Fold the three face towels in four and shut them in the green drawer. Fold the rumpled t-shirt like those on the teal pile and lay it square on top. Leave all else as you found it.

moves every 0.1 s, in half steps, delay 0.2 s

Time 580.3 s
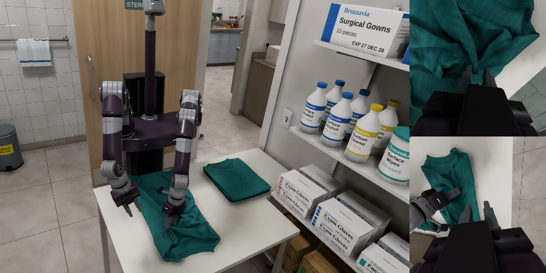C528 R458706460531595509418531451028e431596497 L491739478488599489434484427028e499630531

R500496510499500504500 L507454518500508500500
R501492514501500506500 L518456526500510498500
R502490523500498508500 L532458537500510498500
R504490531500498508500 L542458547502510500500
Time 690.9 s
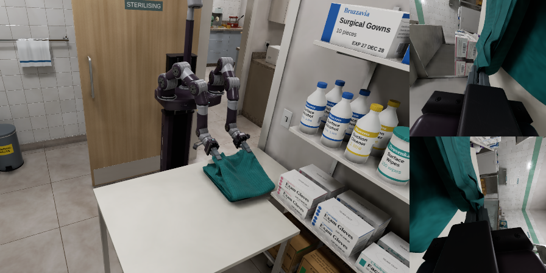C528 R547718585547528416514404476008e507635645 L594718613547527416487596524006e559637681

hold
hold
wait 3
R500498502
hold
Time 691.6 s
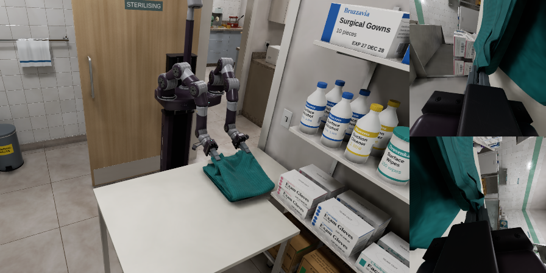C528 R547720586547528416514404476008e507636645 L593720614547527416487596524006e559638681

L497500504502500500500
R495504505 L495504507
R492510511502500500500 L492508511502500500500
R489516514504500501500 L489514516504498503500
R486518518504500503500 L486518520
R485520517 L486520522504500503500
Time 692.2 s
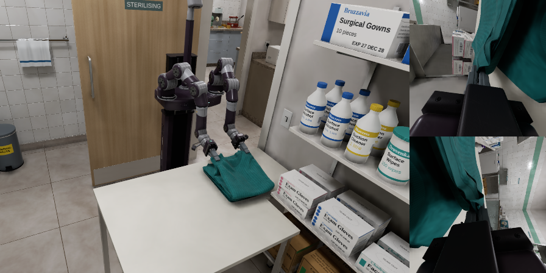C528 R546722588547529417514404474008e507638646 L592722616547529417486596525006e558638681

R485520517504500503500 L486520520504500503500
R485520517 L486522520504500503500
R487518516504500501500 L486520520506500501500
R487520516504500501500 L486520520506500501500
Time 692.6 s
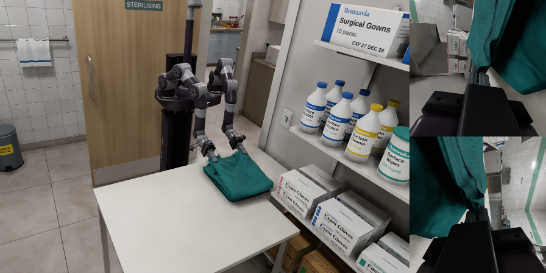C528 R543727591547532417516405472008e508640646 L589727620547532418484595528006e557641681

R487520516506500503500 L486522520506500503500
R487520514506500503500 L486522520506500503500
R489520514506500503500 L488520518506500503500
R492516511 L491516515
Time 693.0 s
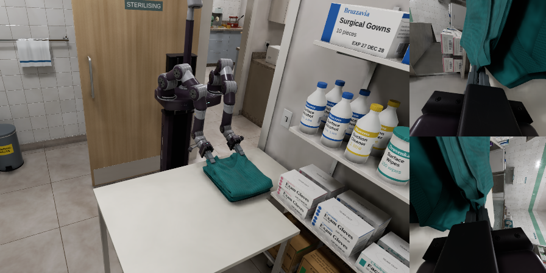C528 R540731594546535419517406469008e507643647 L586732624547536419482593531006e556643681

R495508507 L492510509502500502500
R497502506502500500500 L495504505
R497500504
hold
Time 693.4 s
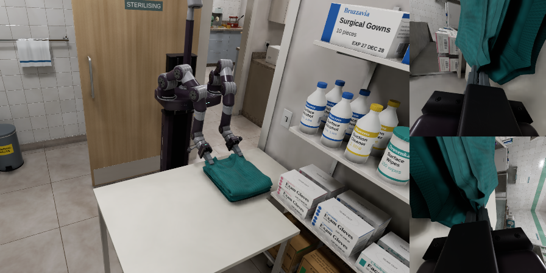C528 R539734596546537419518407468008e508644647 L585734626546538420481593533006e555644681

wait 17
R497498504 L499498504
R495498507 L497498507
R492500511500498502500 L496498511
R490500512 L495498513
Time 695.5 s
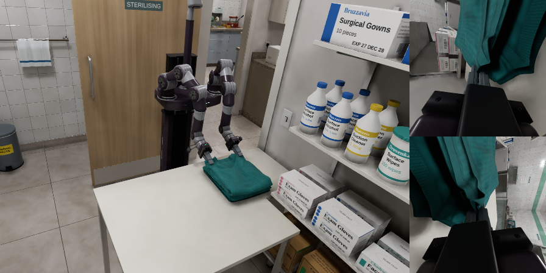C528 R539734596546538419518407467008e507644647 L585734626546538420481593533006e555644681

R492498511 L496500511
R495498507 L497500507
hold
hold
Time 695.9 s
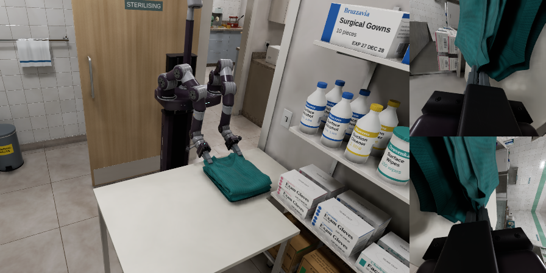C528 R537734598546538420519407468008e507644647 L584735628546538420481593533006e555644682

hold
R498498502500500500527 L497496504500500498530
hold
R498496502500502498500
L500498502
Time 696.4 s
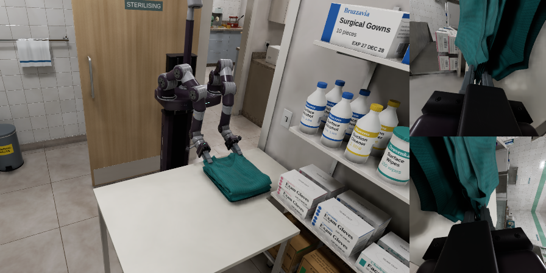C528 R537734598546537420519407468035e507644647 L584734629546537420482593533036e555644682

R500496502 L500496502
hold
R497494504502500500500 L497494504
R495494505 L497494506502500502500
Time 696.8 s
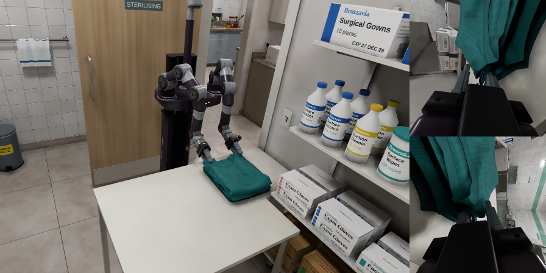C528 R537734598546537419518407467035e507644648 L584734629546538420482593533036e555644682

R495496505502500502500 L497494507
R495496507 L497496507502500500500
R494496511 L496496509
R491496515 L493496515
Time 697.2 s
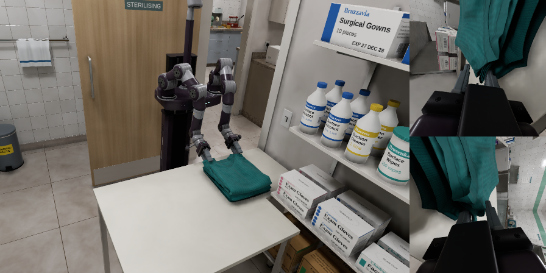C528 R536733599545539420519408466035e507642648 L583733630546539420481592534036e555642682

R489498516502500500500 L490498519
R488498518 L488498518502500500500
R488496518 L490496519
R488496518 L490496519
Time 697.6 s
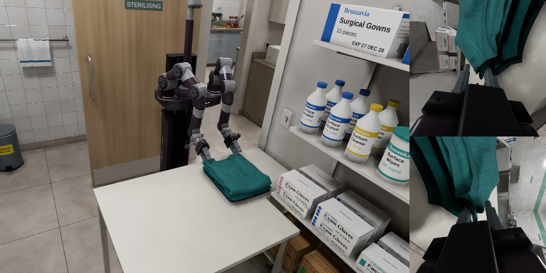C528 R534733602545540420520408465035e507641649 L582733633546540420481592535036e554642683

R488496518502500500500 L490498521500500502500
R488496518 L490498521502500502500
R488496520 L488496520
R488496520 L488494518
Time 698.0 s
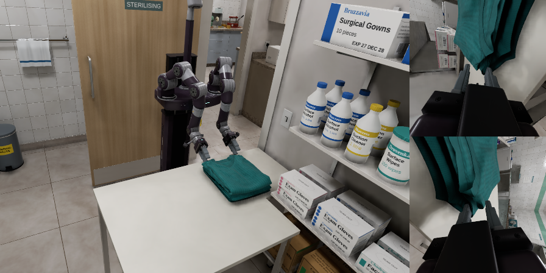C528 R532732606545541421520409464035e508640651 L580733638545541421480591536036e553640684

R488496520502500502500 L488494520e492496513
R488494518 L490494521502500500500
R489492516 L490492519
R489490516502500500500 L491490517
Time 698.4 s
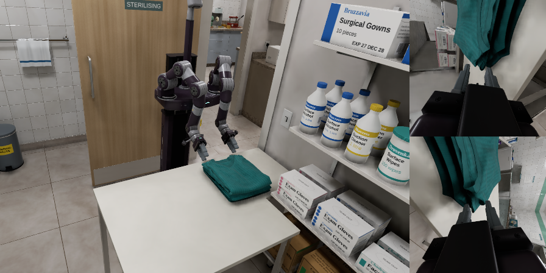C528 R530732610545542421521409464035e508640652 L578732641545542421480591536036e552639685

R491484515 L491484515502500500500
R492478513 L493478513
R492480509500500500500 L494480511
R495486507 L497486507500500500500
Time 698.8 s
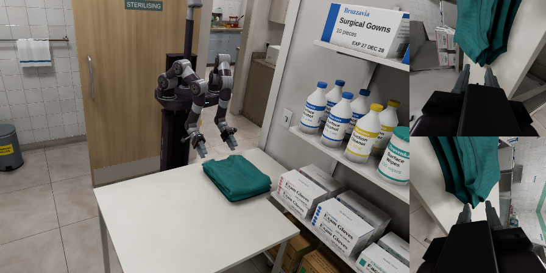C528 R528729613545543422521410463035e508637654 L576729644545543422479590538036e550637686

hold
L500496502
hold
hold
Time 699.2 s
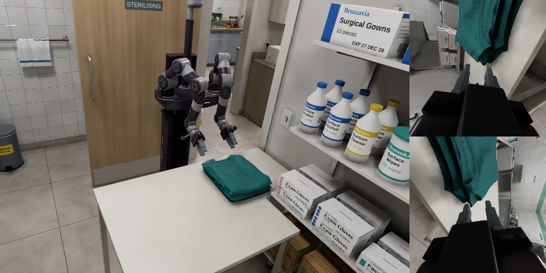C528 R527727614545543422521410462035e508634655 L576727646545543422479590538036e550633687

R496484501504500503540 L500486502504500503540
R494468501509500506540 L504470503507500505540
R494454499513500507540 L506454503511500508540
R494444497513500507522 L508444501513500508500
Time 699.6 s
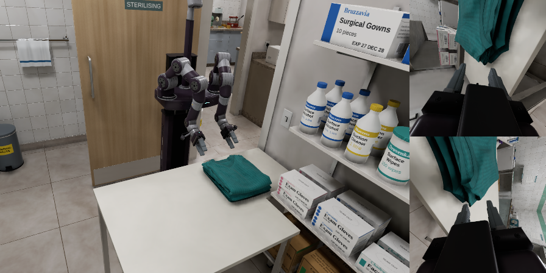C528 R526724614544547423523411460072e507629654 L576724646544546423477589540076e551629688

R493438497515500509500 L507440503515500509500
R493438497515500509500 L507438503515500509500
R493440497515500509500 L508440501515500509500
R493440495513500508500 L507440497513500507500
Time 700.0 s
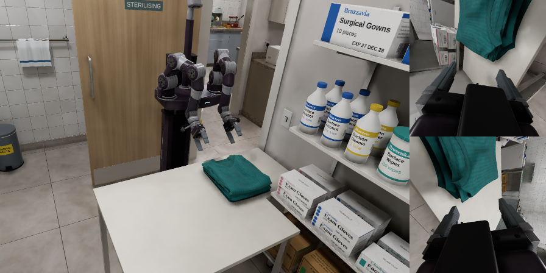C528 R525711613541557429528418450094e500610655 L578712646540557428472582549094e552610694

R496440491511500506500 L507440493511500506500
R497440485509500506500 L508438489509500506500
R499440482507500505500 L510440488509500504500
R502440480507502505500 L511440486509500504500
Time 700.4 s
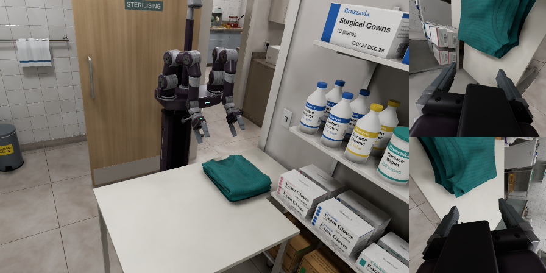C528 R524700611538564434532424444094e494597658 L579700645538564433468577556094e552598700

R502442478509502504500 L511442484507500505500
R502442476509500504500 L514442482507500505500
R503442474507500505500 L514440482509500506500
R502444476507500505500 L512442482507500503500
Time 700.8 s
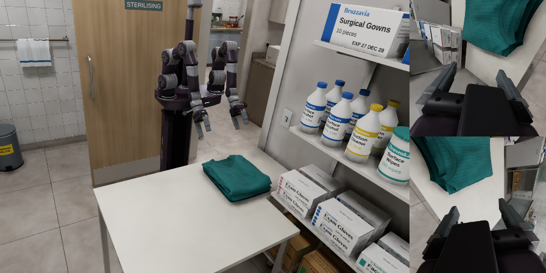C528 R525686606535571439535429439094e484583663 L582686641535570438465571561094e550585709

R501454482506500503500 L508454487506500503500
R500468488504500501500 L503470493504500503500
R499482494502500500500 L503484496
L500494500
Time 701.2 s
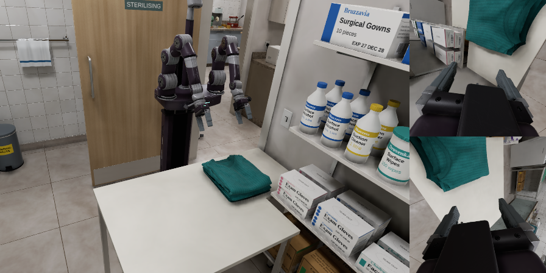C528 R525676602533574442537433435094e479577665 L584676638533574442463567564094e549579712

hold
hold
hold
hold
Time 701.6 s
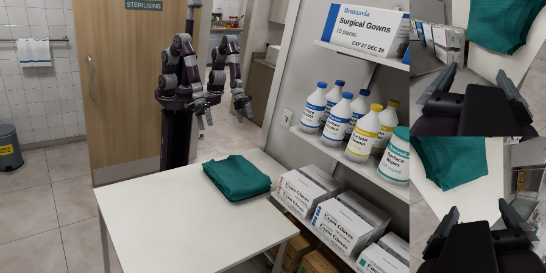C528 R525676601533575442537433435094e479577665 L585676638533574442463567564094e549579712

R500498502
hold
hold
hold
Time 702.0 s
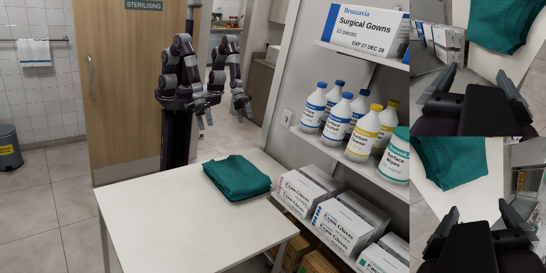C528 R525676601533575442537433435094e479577665 L585676638533574441463567564094e549579712

hold
hold
hold
hold
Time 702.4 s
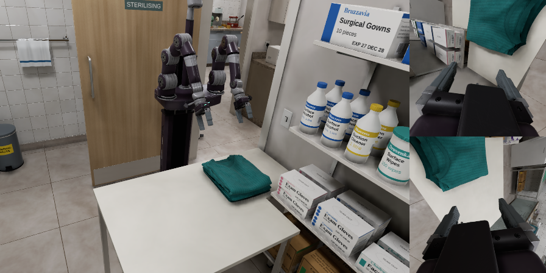C528 R525676601533575442537433435094e479577665 L585676638533574441463567564094e549579712

done
